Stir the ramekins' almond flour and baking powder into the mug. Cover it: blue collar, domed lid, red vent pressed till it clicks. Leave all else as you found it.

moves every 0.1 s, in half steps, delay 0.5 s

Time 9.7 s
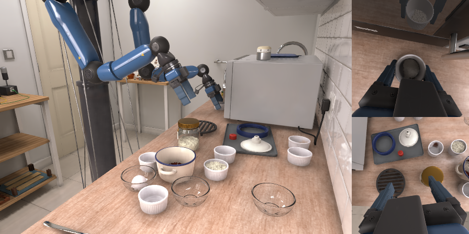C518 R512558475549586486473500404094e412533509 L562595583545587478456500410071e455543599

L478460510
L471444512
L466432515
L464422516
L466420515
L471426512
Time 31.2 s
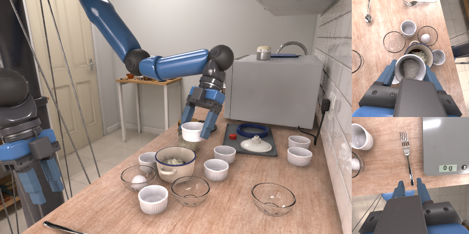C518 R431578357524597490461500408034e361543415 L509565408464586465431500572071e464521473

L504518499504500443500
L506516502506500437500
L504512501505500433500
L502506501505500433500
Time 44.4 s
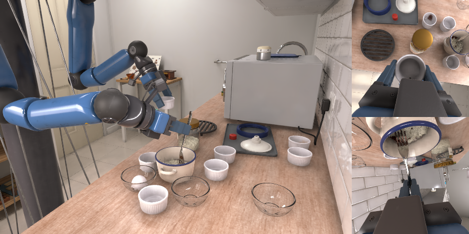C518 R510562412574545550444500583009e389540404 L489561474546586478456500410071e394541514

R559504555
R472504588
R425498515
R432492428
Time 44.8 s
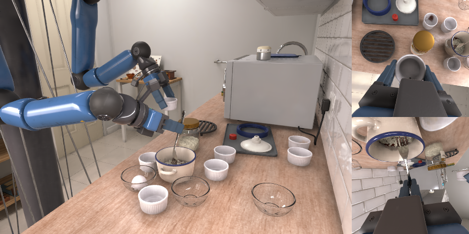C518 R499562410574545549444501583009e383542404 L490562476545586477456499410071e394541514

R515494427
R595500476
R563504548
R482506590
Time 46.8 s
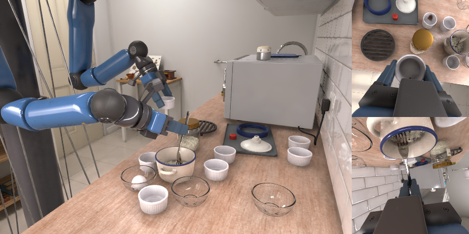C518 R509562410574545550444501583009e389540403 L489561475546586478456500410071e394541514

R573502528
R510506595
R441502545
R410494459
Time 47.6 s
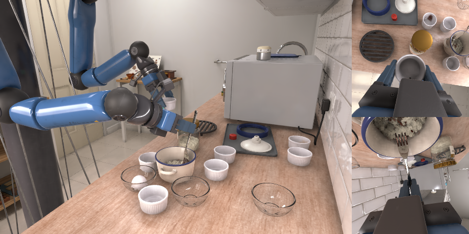C518 R505563418574546549444500583009e382542406 L492562474545587478456499410071e394541513

R460502551
R420494474
R435492458
hold
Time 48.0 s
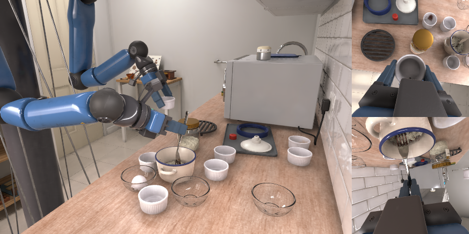C518 R508562409574545550444501583009e389540403 L489561475546586478456500410071e394541514

hold
R507504496
hold
R509500498
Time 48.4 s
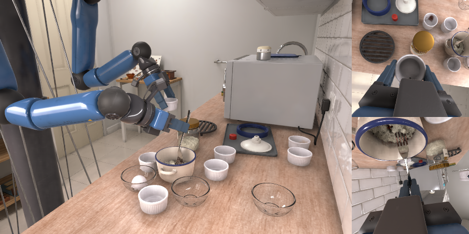C518 R500563415574546549444501583009e379542406 L491562475545586477456499410071e394541514

R540498470
R570498454
R554498520
R513500591
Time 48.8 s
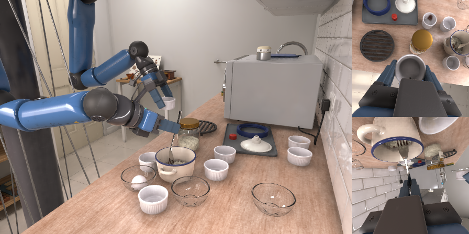C518 R499563413574545550444500583009e379542406 L490562474545586478456500410071e394541513

R444500556
R403498475
R473496427
R565498429
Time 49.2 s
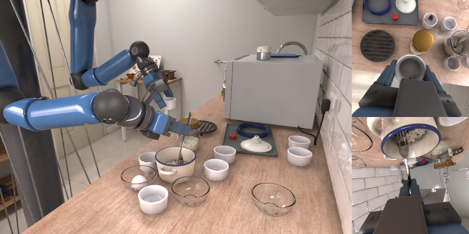C518 R509562408574545550444500583009e390540403 L490562475546586478456500410071e394541514

R579502509
R534506589
R453502561
R398494486
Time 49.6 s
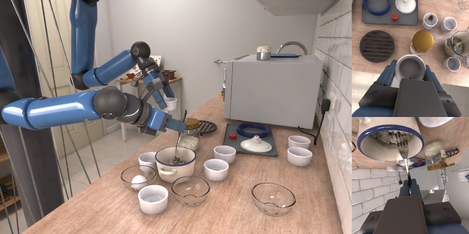C518 R500562412574545549444501583009e380542405 L490562475545586477456499410071e394541514

R460492432
R554496424
R579502502
R546506584
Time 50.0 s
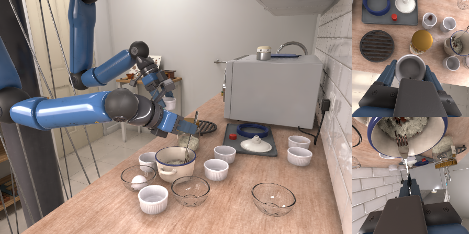C518 R509563418574546550444500583009e384542406 L491562474545586478456500410071e394541513

R462504566
R399496497
R452494438
R543494419
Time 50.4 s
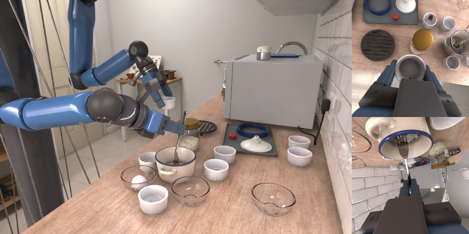C518 R508562410574545550444500583009e389540403 L489561475546586478456500410071e394541514

R577500494
R556506579
R471506571
R399496510
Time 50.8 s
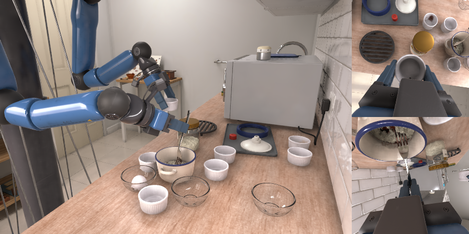C518 R499563415574546549444500583009e380542405 L491562475545586477456499410071e394541513

R444492444
R532494413
R574500484
R561506574
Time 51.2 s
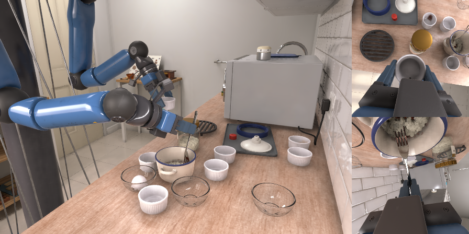C518 R510563417574546550444500583009e385541405 L491562474545586478456500410071e394541513

R478506575
R403498519
R438494448
R522492413
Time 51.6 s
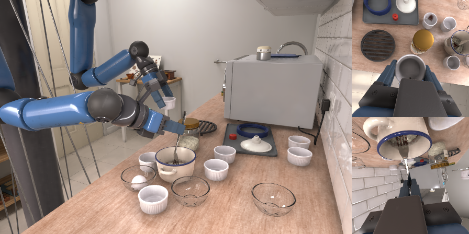C518 R505562407574545550444501583009e389540403 L489561475546586477456500410071e394541514

R571498479
R567506568
R486506577
R405498530
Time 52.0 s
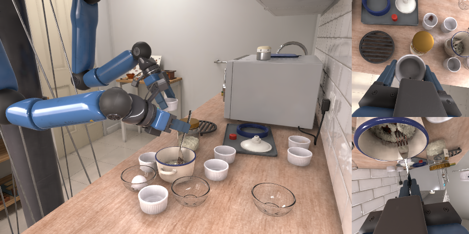C518 R500563416574546549444500583009e380542406 L491562475545586477456499410071e394541513

R432494455
R510494409
R567498472
R576504562
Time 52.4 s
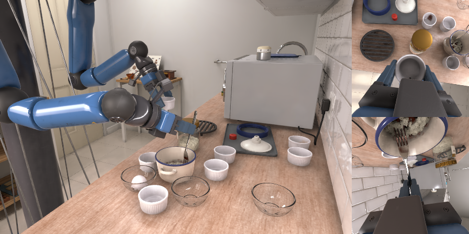C518 R511563416574545550444500583009e386541405 L490562474545586478456500410071e394541513

R496506578
R410500538
R428496462
R502492409
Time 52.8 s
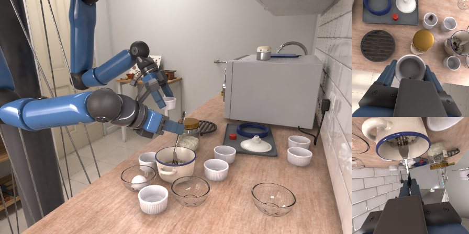C518 R504562407574545550444501583009e388541403 L489561475546586477456500410071e394541514

R565498465
R582504554
R503506580
R414500550
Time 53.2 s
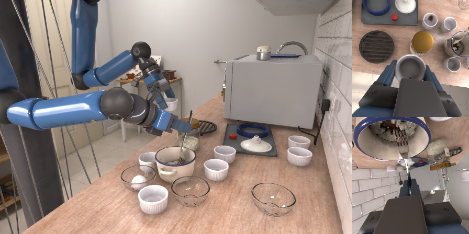C518 R501563417574546549444500583009e380542406 L492562475545586477456499410071e394541513

R426494468
R492492408
R560498459
R586506546
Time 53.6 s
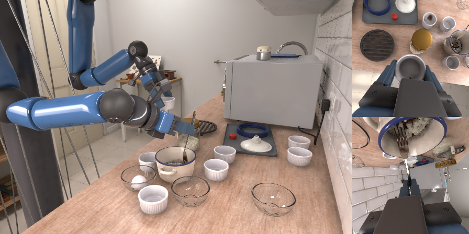C518 R511563415574545550444500583009e387541405 L490562474545586478456500410071e394541513

R512506579
R420500558
R424496475
R483492409
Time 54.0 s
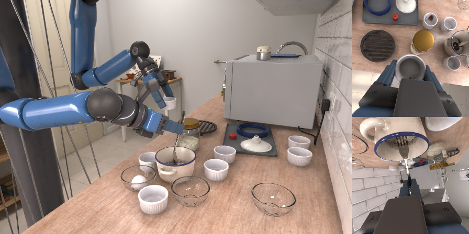C518 R505562408574545550444500583009e387541403 L489561475546586477456500410071e394541514

R556496452
R591504537
R521506577
R427502564
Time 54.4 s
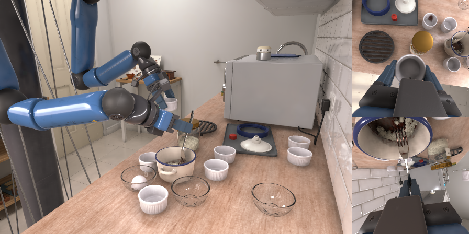C518 R502563418574546549444500583009e380542406 L492562475545587478456499410071e394541513

R422496483
R474492413
R551496448
R595504526
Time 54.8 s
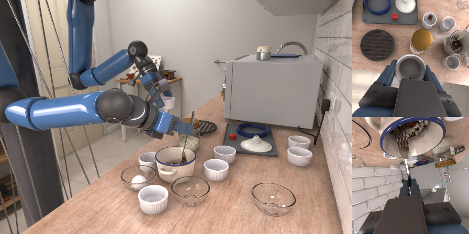C518 R511562413574545550444500583009e388541404 L490562474546586478456500410071e394541514

R528506573
R435502571
R421496491
R465492415
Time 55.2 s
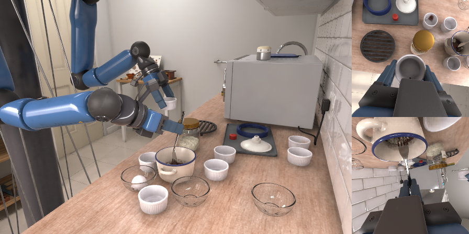C518 R501562408574545550444501583009e386541403 L489561476546586477456499410071e394541514

R544496442
R597502516
R538504570
R446504578
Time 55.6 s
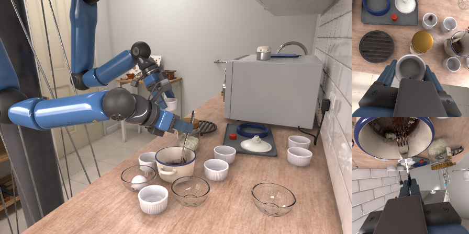C518 R503564418574546549444500583009e379542406 L492562474545587478456499410071e394541513

R429498506
R464492431
R514492446
R548492500
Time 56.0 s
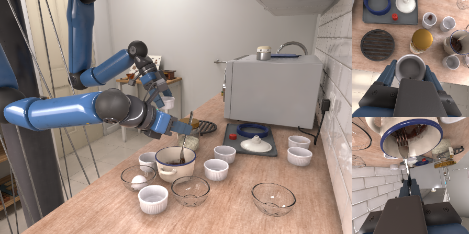C518 R511562412574545550444500583009e388540404 L489561474546586478456500410071e394541514

R536480521
R502462515
R487444509
R488438505
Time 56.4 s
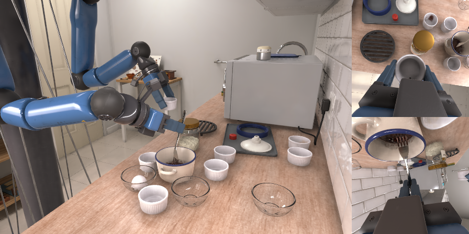C518 R501562411574545550444501583009e383542404 L490561476546586477456499410071e394541514

R494458500
hold
hold
hold
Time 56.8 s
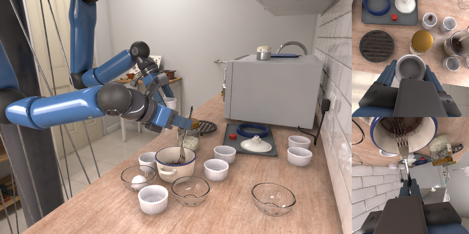C518 R506556413574546550444500583009e385541404 L491562474545586478456500410071e394541513

hold
hold
hold
R496496501
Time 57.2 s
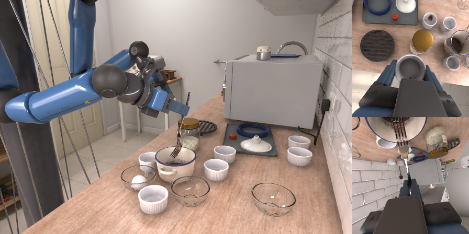C518 R504549413574545550444501583009e386541404 L490562475546586478456500410071e394541514

R498498501
hold
hold
hold
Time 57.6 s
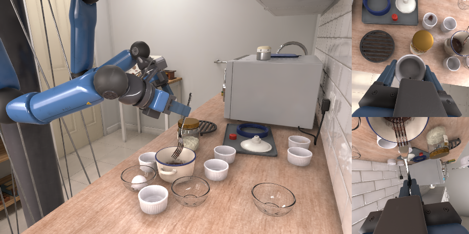C518 R505549413574546550444500583009e386541404 L490562475545586478456500410071e394541514

hold
hold
hold
hold
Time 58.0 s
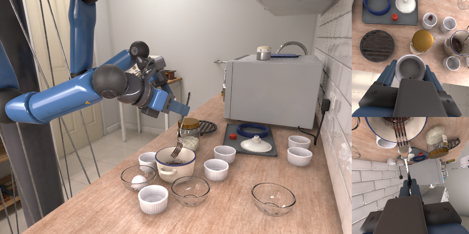C518 R505549414574545550444500583009e386541404 L490562475545586478456500410071e394541514

R499490498498498499500
R495480496496496499500
R484476489490490499500
R473476479482480499500
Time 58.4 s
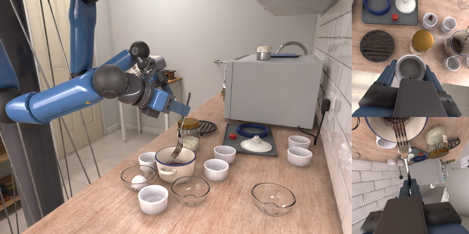C518 R505549414574545550444500583009e386541404 L490562475545586478456500410071e394541514

R456488466472468496500
R442504456464458496500
R432524449456452495500
R425540442451448496500
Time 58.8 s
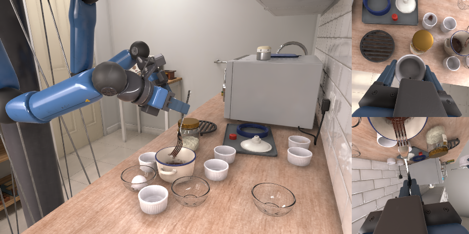C518 R504547413573546550442503581009e387541404 L490562475545586478456500410071e394541514

R424550440451446496500
R424554440451446496500
R423554437449446497500
R423554436449446497500
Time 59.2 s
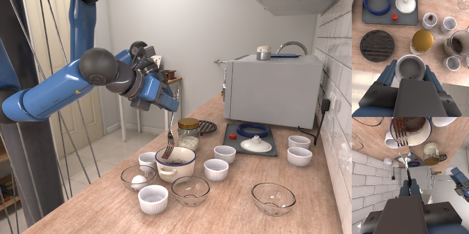C518 R493546405561557555424522561009e388540400 L490562475545586478456500410071e394541514

R425554436451446496500
R426554434449446495500
R426552432449446495500
R426552432449446497500
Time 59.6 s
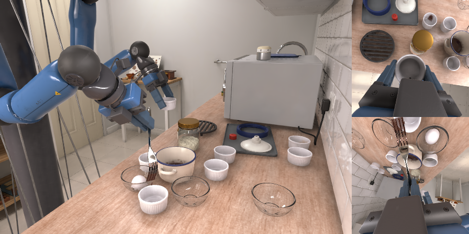C518 R476556392541576551409539515009e386540398 L490562475545586478456500410071e394541514

R426552432449446497500
R428552433449448495500
R435554437454452495500
R442554443457456496500
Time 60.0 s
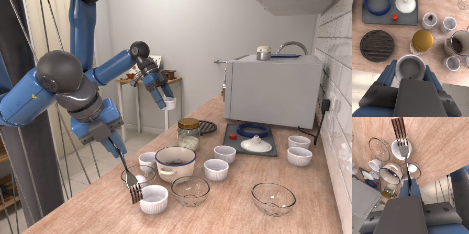C518 R460568378527591533415538463009e380542400 L490562475545586478456500410071e394541514

R455558455465466498500
R469560470475476499500
R484552483486486498500
R493540494
